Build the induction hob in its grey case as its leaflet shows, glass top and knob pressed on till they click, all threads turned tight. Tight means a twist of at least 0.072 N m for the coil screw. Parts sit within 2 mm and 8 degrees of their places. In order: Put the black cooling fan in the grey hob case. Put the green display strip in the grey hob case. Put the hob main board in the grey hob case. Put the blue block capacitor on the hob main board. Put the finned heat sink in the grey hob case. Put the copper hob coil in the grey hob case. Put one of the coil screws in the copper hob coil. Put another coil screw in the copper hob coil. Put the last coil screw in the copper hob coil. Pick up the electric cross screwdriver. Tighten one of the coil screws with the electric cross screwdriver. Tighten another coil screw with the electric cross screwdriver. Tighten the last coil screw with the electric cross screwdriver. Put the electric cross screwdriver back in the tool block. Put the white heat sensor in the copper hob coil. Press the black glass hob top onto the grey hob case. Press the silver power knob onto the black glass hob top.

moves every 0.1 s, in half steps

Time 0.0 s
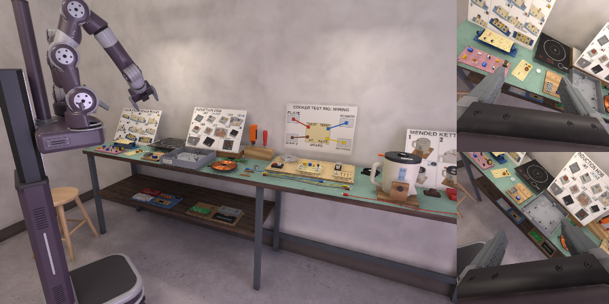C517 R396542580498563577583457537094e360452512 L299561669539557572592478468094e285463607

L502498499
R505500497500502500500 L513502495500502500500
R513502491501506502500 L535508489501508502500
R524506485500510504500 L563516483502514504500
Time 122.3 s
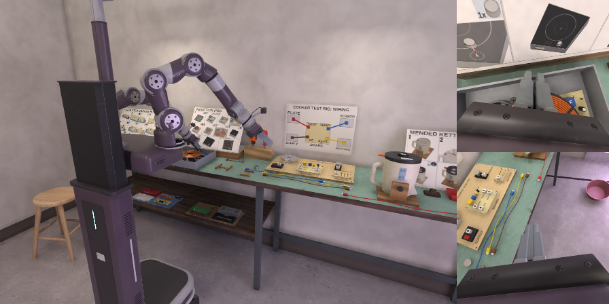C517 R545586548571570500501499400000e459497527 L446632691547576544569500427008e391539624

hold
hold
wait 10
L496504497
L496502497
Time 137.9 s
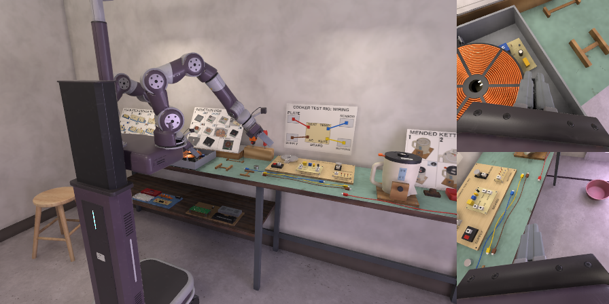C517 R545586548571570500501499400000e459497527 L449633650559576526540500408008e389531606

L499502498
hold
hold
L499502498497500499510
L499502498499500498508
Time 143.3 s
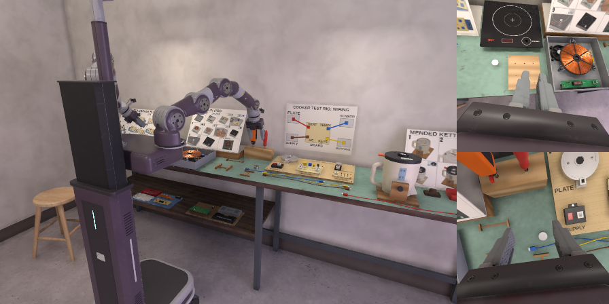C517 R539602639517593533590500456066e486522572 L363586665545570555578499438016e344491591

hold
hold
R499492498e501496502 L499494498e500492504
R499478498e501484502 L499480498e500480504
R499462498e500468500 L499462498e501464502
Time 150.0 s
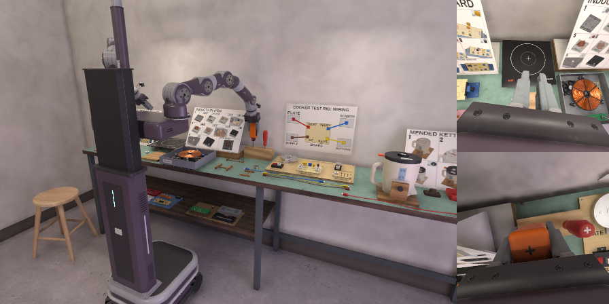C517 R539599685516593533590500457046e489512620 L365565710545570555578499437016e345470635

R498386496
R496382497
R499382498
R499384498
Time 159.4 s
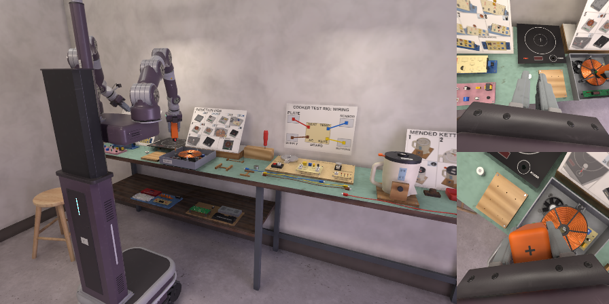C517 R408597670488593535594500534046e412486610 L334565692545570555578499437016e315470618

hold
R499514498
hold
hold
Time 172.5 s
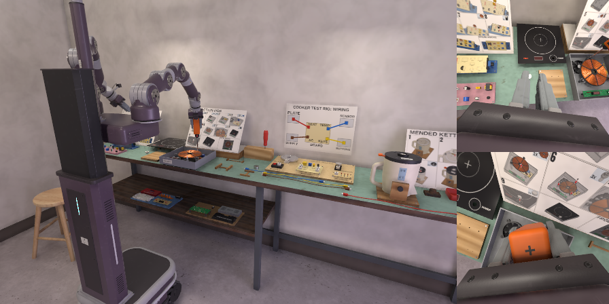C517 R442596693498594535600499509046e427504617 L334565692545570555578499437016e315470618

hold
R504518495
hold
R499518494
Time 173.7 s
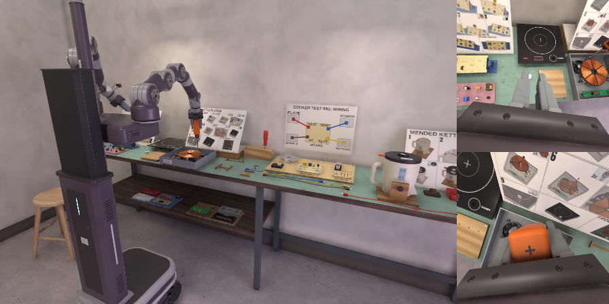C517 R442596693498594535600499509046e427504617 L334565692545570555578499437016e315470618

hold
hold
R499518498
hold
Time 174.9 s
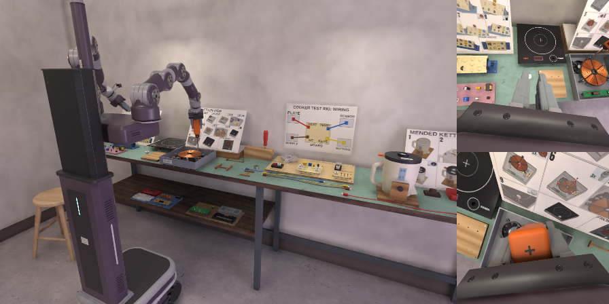C517 R443596693499593535600498509046e427504617 L334565692545570555578499437016e314470618

R497488499
R497492499503500501500
hold
hold
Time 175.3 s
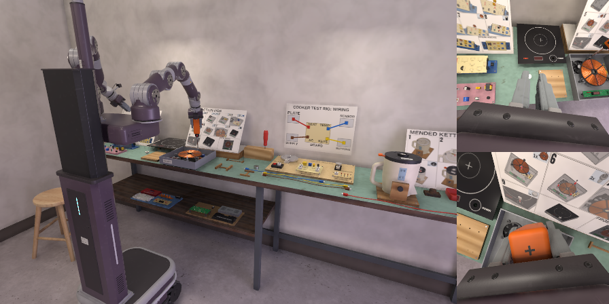C517 R442595693498593537600498509046e427502616 L334565692545570555578499437016e314470618

R498498496499500503500
R496498497
R499498498499500503500
hold
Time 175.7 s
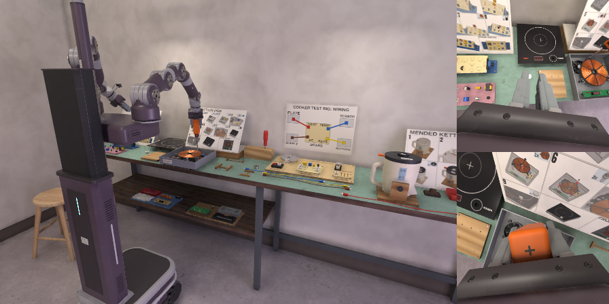C517 R442596693497593536600500509046e427503617 L334565692545570555578499437016e314470618

hold
hold
hold
hold
R500496496
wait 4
R503496496
hold
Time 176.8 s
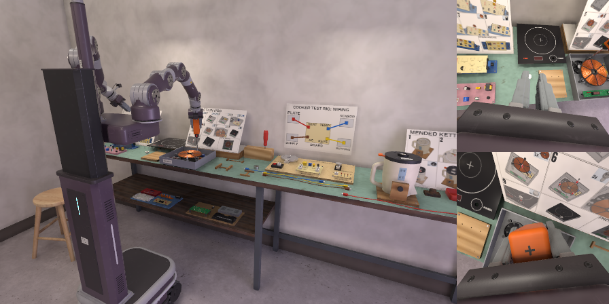C517 R442596693497593536600500509046e427503616 L334565692545570555578499437016e314470618

R503498496
R501500497
R501500497
R501500497
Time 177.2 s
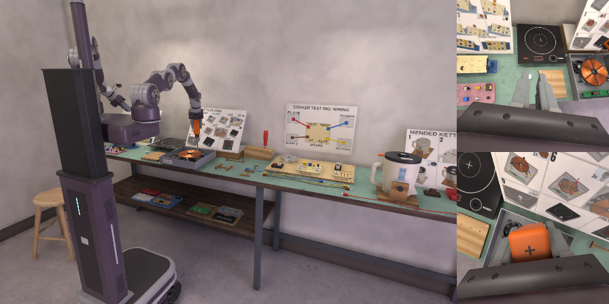C517 R442596693497593536600500509046e428504617 L334565692545570555578499437016e314470618

R500500496
R500500496
R500500496
R501500497
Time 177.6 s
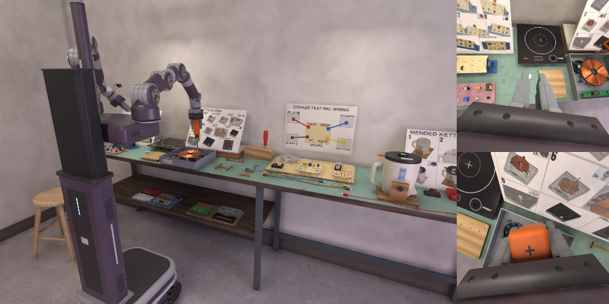C517 R442597693496593536600500509046e428504617 L334565692545570555578499437016e314470618

R501502497
hold
hold
R501496497
hold
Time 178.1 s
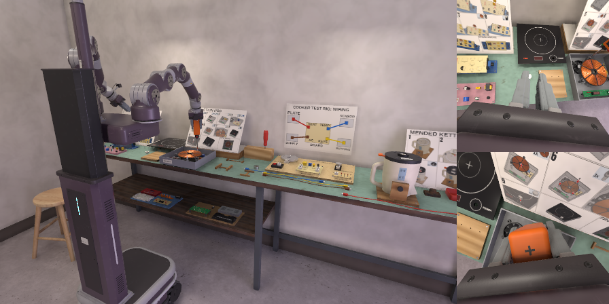C517 R442597693496593536600500509046e428504617 L334565692545570555578499437016e314470618

hold
hold
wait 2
R502500495
R500504496
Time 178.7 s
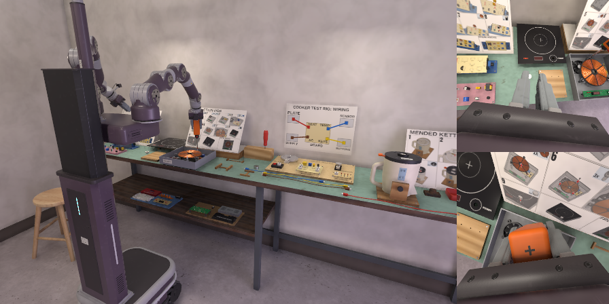C517 R442597693496593536600501509046e428504617 L334565692545570555578499437016e314470618

R500510496
R500514496
R501516497
hold
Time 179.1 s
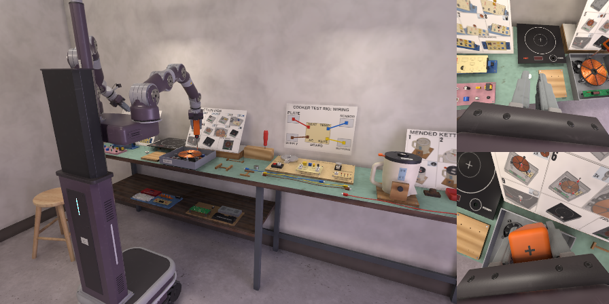C517 R442597693496593536600500509046e428505617 L333565692545570555578499437016e314470618

hold
R500516496
hold
hold
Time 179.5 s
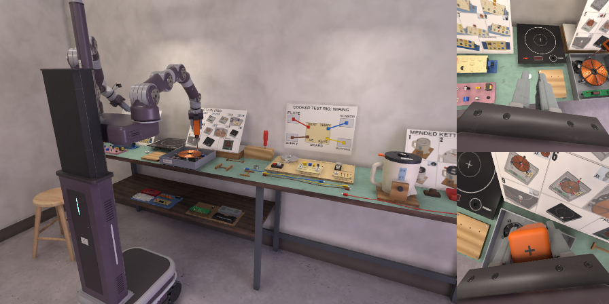C517 R442597693496593536600500510046e428505617 L334565692545570555578499437016e314470618

hold
hold
hold
R500514496
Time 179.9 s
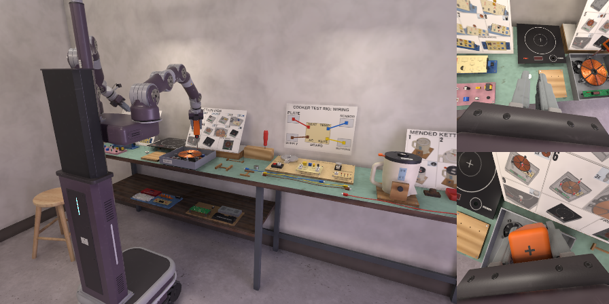C517 R442597693496593536599501511046e428505617 L334565692545570555578499437016e315470618

hold
R500516496
hold
hold
hold
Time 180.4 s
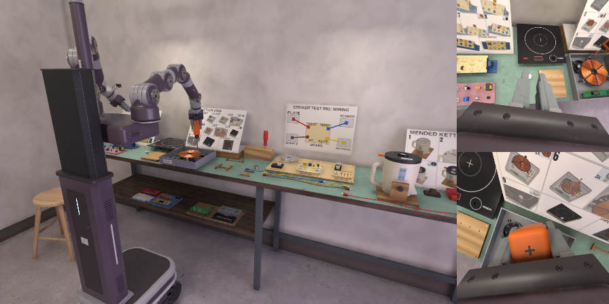C517 R442597693496593536599500511046e428505617 L334565692545570555578499437016e315470618

hold
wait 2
R500516496500496500500
R500512496500488500500
R500498496499488498500
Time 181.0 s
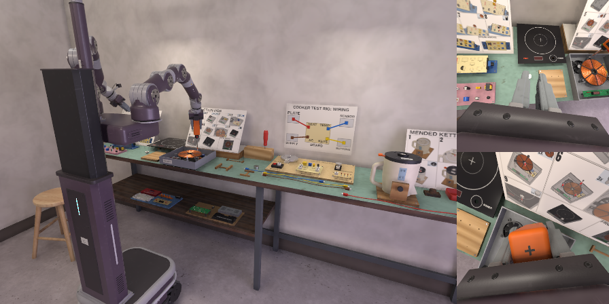C517 R442597693494593537599500515046e428505617 L334565692545570555578499437016e315470618

R501478493
R501460472
R504448446
R503464419
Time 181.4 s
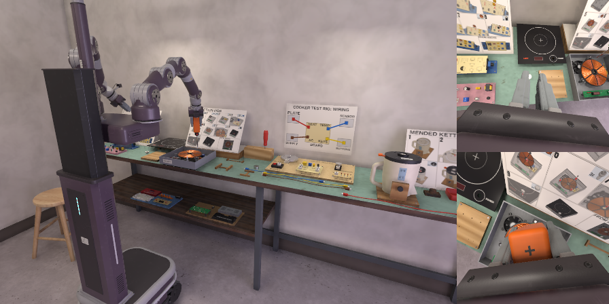C517 R443591686495593537599499517046e428496613 L334565692545570555578499437016e315470618

R506486402
R508502397
R508504399
R506502402
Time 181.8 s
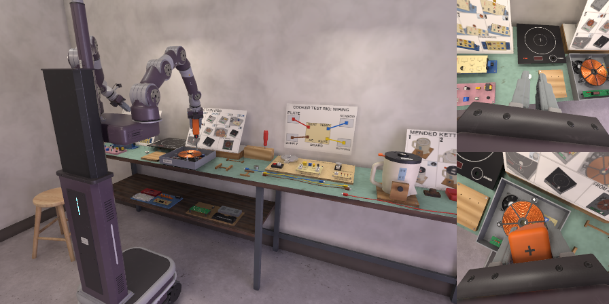C517 R444591666495593536599499517046e430484605 L334565692545570555578499437016e314470618

R505502410
R505502427
R503500449
R501500472
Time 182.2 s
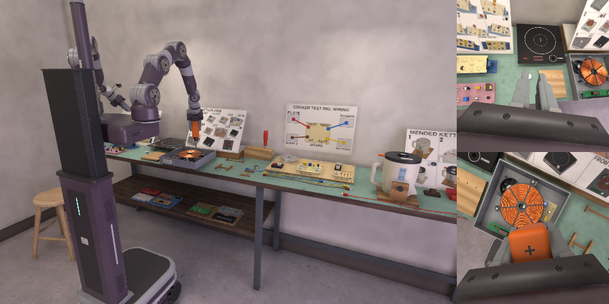C517 R445591653494593536599499517046e431479598 L334565692545570555578499437016e314470618

R499498489
hold
hold
hold
hold
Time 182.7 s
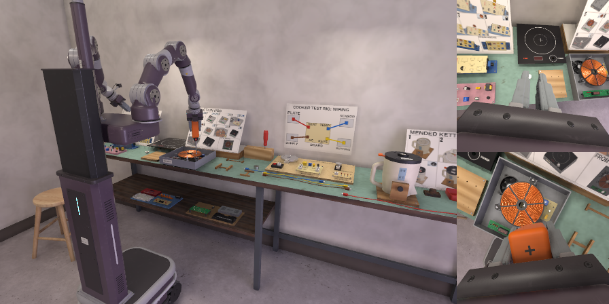C517 R444591652494593536599500517046e431479598 L334565692545570555578499437016e314470618

R501500497501504502500
R499504498501510502500
R499510498503510501500
R498512496503506501500
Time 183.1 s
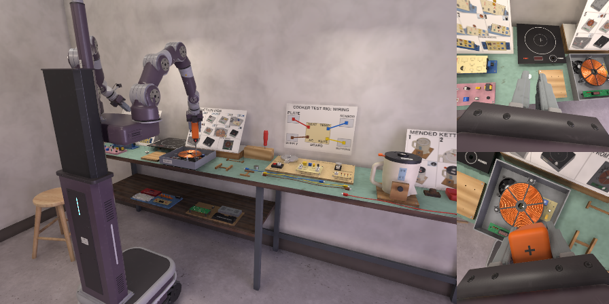C517 R444593653495593537599500511046e431480598 L334565692545570555578499437016e315470618

R500508496
hold
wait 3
R499498498
R497498499
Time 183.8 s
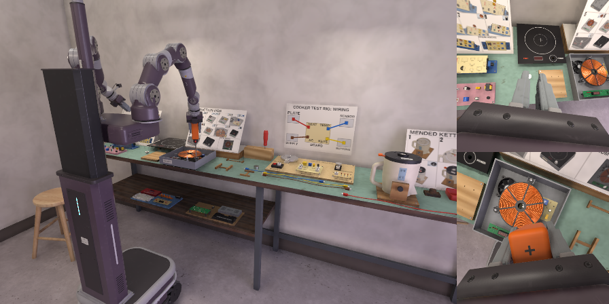C517 R444594653495593537599501511046e431482598 L334565692545570555578499437016e314470618

hold
R499496498
hold
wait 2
R503496496
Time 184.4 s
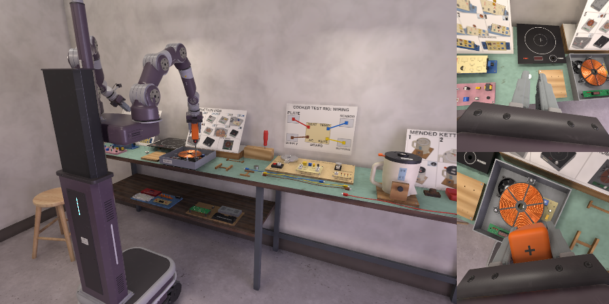C517 R444594653495593537599501511046e431482598 L334565692545570555578499437016e315470618

R502496495
R502498495
R500500496
R500502496
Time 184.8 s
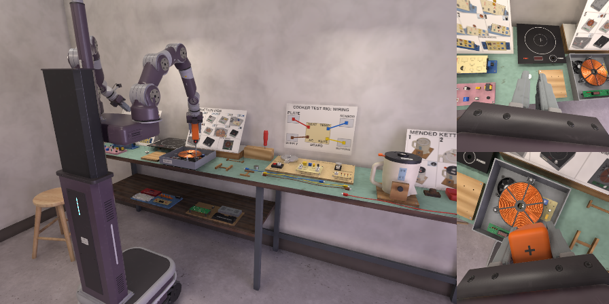C517 R445595652495593537599501511046e432482598 L334565692545570555578499437016e314470618

R501502497
R501502497
R499502498
R499500498
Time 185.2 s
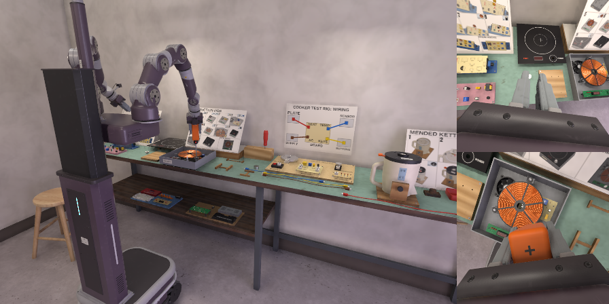C517 R445596653496593537599500511046e432483598 L334565692545570555578499437016e314470618

R498502496
hold
R499496498500500500500
hold
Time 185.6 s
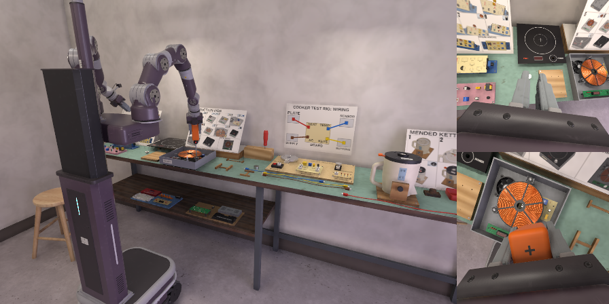C517 R445596652496593537599500511046e432483598 L334565692545570555578499437016e314470618

hold
hold
hold
hold
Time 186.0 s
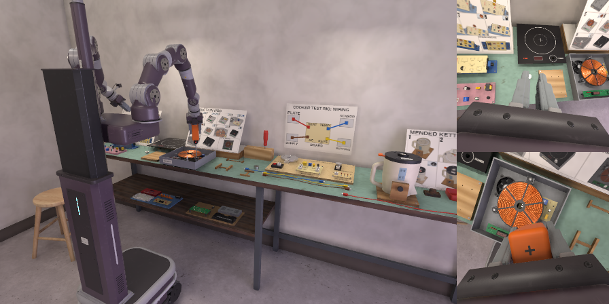C517 R445596653496593537599500511046e432483598 L334565692545570555578499437016e314470618

R500498496
R500502496
R499508498
R499514498
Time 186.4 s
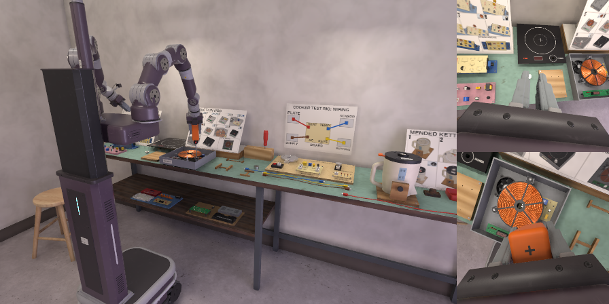C517 R445596652496593537599500511046e432483598 L334565692545570555578499437016e314470618

R499516498
hold
R501514497
R501512497
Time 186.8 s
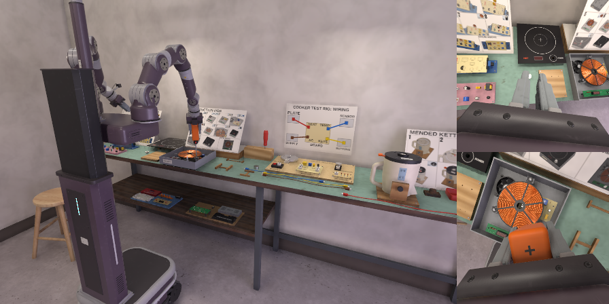C517 R445596652496593538599500511046e432483598 L334565692545570555578499437016e314470618

hold
hold
hold
hold
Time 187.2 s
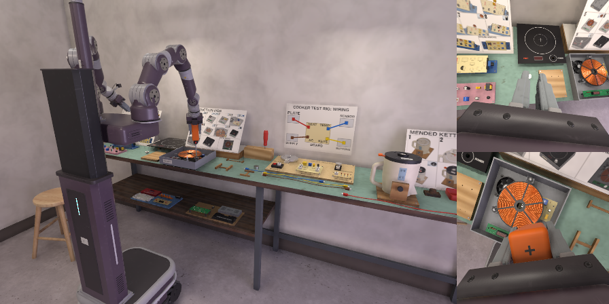C517 R445596652496593538599500511046e432483598 L334565692545570555578499437016e315470618

hold
hold
R499510498
hold
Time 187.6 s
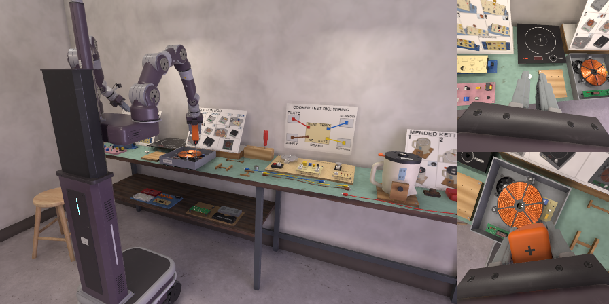C517 R445596652496593538599500511046e432483598 L334565692545570555578499437016e315470618

R499512498
hold
hold
hold
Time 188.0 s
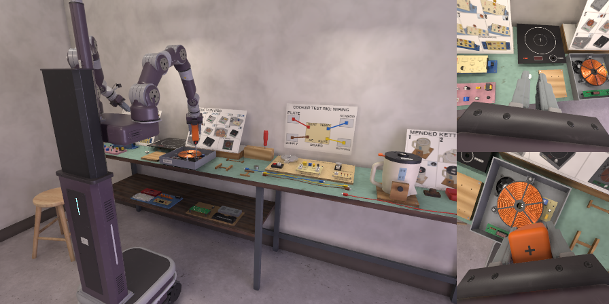C517 R445597652496593538599500511046e432484599 L334565692545570555578499437016e315470618

hold
hold
hold
R501510497
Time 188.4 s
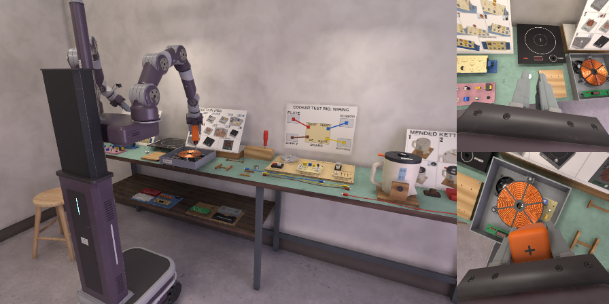C517 R445597652496593538599500511046e432484599 L334565692545570555578499437016e315470618

hold
R499512498
hold
hold
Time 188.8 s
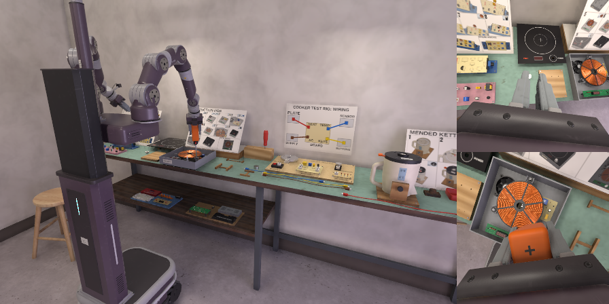C517 R445597652496593538599500511046e432484599 L334565692545570555578499437016e315470618

hold
hold
hold
R501510497
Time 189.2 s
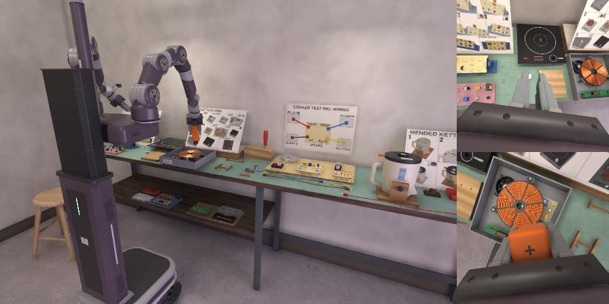C517 R445597652496593538599500511046e432484599 L334565692545570555578499437016e315470618

hold
R501512497
hold
hold
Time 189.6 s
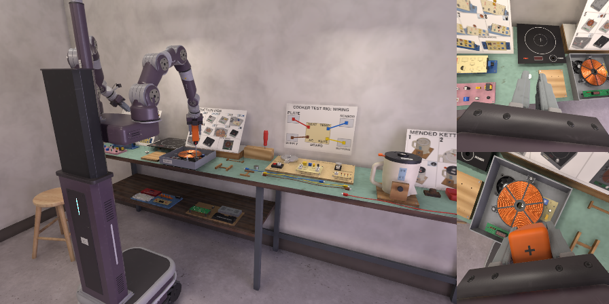C517 R445597652495593537599500513046e432484599 L334565692545570555578499437016e315470618

hold
hold
hold
hold
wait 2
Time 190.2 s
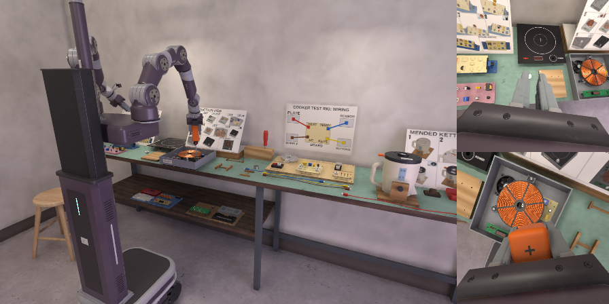C517 R445597652495593538599500513046e432484599 L334565692545570555578499437016e315470618

hold
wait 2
R499512498498496501500
R498508496498488501500
R498492496
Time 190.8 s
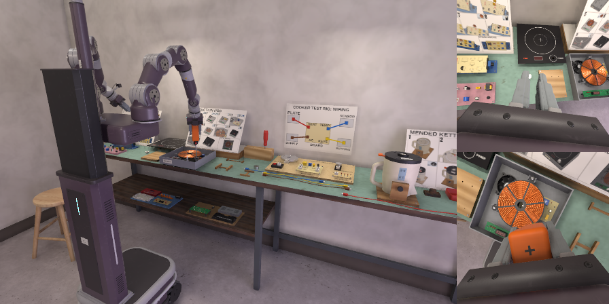C517 R444597653494593537599500517046e432484599 L334565692545570555578499437016e315470618

R504470495
R529450499500506500500
R557446502500516500500
R584462506500524500500
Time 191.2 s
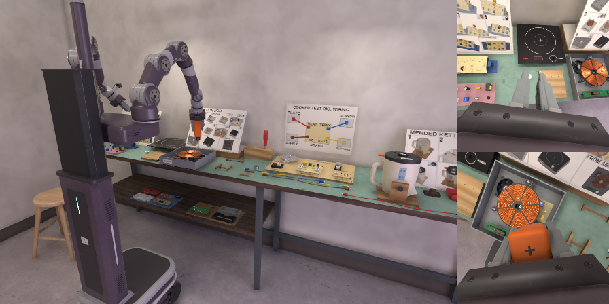C517 R450590653495593537599501513046e434479596 L334565692545570555578499437016e315470618

R604480509500530500500
R612488512500532500500
R611490510500532500500
R610488508502532499500
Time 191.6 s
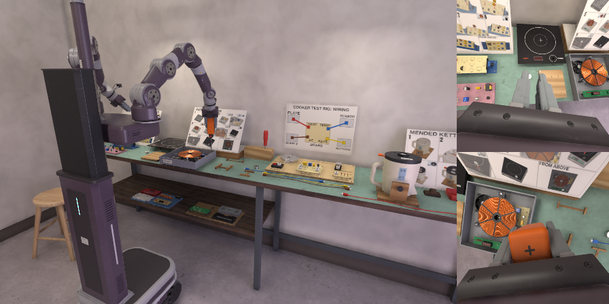C517 R472587655501593536600502491046e443482596 L334565692545570555578499437016e314470618

R607486507501534497500
R603486508501532497500
R597488509501528497500
R575490506502522499500
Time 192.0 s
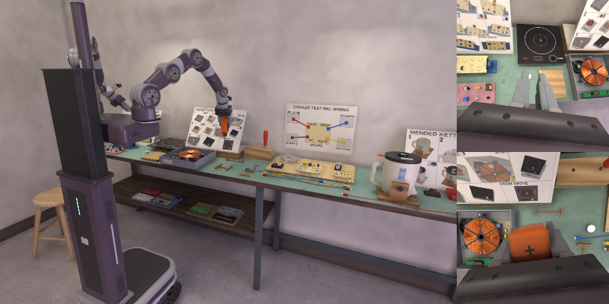C517 R494585657510593535595501470046e451489596 L334565692545570555578499437016e314470618

R551492503502516499500
R525494501
hold
R499494498499502498500
